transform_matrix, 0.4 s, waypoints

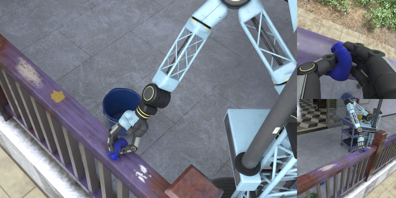R 108 661 988, -34 55 -76, 54 78 32, 18, tips 0 -26 175, 30 1 176, 0 15 178, -30 6 177. Camera -586 625 2263, 59 -7 -81, -3 -100 6
matrix: -0.771 0.537 -0.343 0.108 0.298 0.780 0.551 0.661 0.563 0.322 -0.761 0.988; gripper: 0.018; thumb: 0.000 -0.026 0.175; index: 0.030 0.001 0.176; middle: 0.000 0.015 0.178; ring: -0.030 0.006 0.177

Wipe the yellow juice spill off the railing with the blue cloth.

matrix: -0.771 0.537 -0.342 0.152 0.298 0.779 0.551 0.707 0.562 0.323 -0.761 0.985; gripper: 0.003; thumb: 0.000 -0.011 0.170; index: 0.030 -0.004 0.174; middle: 0.000 0.005 0.174; ring: -0.030 -0.002 0.174
